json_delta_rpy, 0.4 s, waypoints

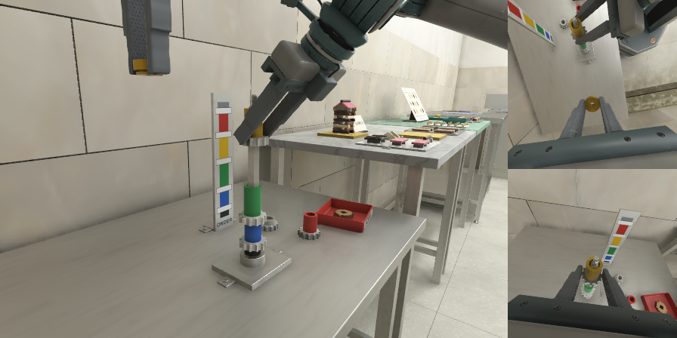R 648 131 257, 69 -15 -71, -21 -98 0, 48. L 680 324 354, 0 0 -100, -97 23 0, 33. Base. Camera 385 588 318, 49 -84 -23, -86 -50 1

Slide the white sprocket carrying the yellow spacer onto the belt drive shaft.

{"right": {"position": {"x": -0.4, "y": -0.6, "z": -73.9}, "rotation": {"roll": 0.1, "pitch": 0.0, "yaw": 0.1}, "grip": 0.29}, "left": {"position": {"x": 0.3, "y": 0.0, "z": 0.2}, "grip": 0.01}}
